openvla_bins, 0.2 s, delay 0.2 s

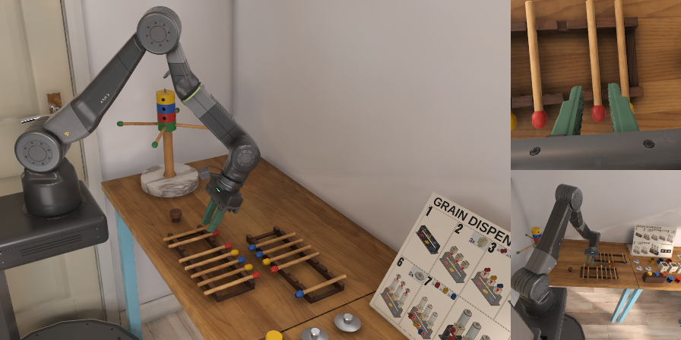R -126 146 1380, -44 85 30, -51 -51 69, 26. Camera 800, 2 -90 -44

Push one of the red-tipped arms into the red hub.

116 136 126 128 128 128 59
